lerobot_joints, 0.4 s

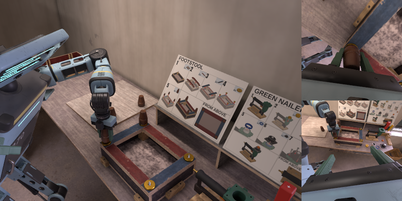R joints 58 78 40 134 -55 90 -3, 293 -303 464, 59 59 -56, 80 -53 28, 110. L joints 129 33 -105 116 -84 79 152, 430 114 140, 0 1 -100, 94 -33 0, 47. Torso joints 401. Base. Camera 725 -757 923, -7 84 -54, 100 8 -1
{"right_j1.pos": 58.4, "right_j2.pos": 77.9, "right_j3.pos": 39.6, "right_j4.pos": 134.1, "right_j5.pos": -54.9, "right_j6.pos": 90.2, "right_j7.pos": -2.7, "right_grip.pos": 100, "left_j1.pos": 129.1, "left_j2.pos": 32.5, "left_j3.pos": -104.6, "left_j4.pos": 115.8, "left_j5.pos": -84.4, "left_j6.pos": 78.8, "left_j7.pos": 152.3, "left_grip.pos": 42, "t1.pos": 401.3, "forward.pos": 0.0, "left.pos": 0.0, "turn_left.pos": 0.0}

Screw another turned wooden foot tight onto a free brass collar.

{"right_j1.pos": 58.4, "right_j2.pos": 78.0, "right_j3.pos": 39.4, "right_j4.pos": 134.1, "right_j5.pos": -55.0, "right_j6.pos": 90.0, "right_j7.pos": -2.7, "right_grip.pos": 100, "left_j1.pos": 128.0, "left_j2.pos": 32.3, "left_j3.pos": -105.2, "left_j4.pos": 115.6, "left_j5.pos": -85.8, "left_j6.pos": 78.0, "left_j7.pos": 152.5, "left_grip.pos": 34, "t1.pos": 401.3, "forward.pos": 0.1, "left.pos": -0.1, "turn_left.pos": 0.0}
